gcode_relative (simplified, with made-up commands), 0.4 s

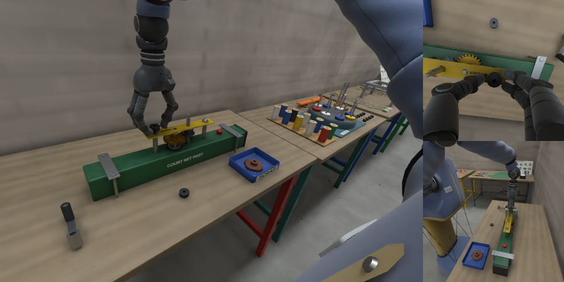R 677 -55 183, 0 0 -100, -11 99 0, 36, tips 0 -30 177, 15 28 178, -15 28 178. Camera 152 163 472, 65 -56 -51, -60 -79 11

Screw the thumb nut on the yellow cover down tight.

G91 G1 X1.2 Y0.8 Z-0.4 A0.1 B0.1 C39.8 S36.3
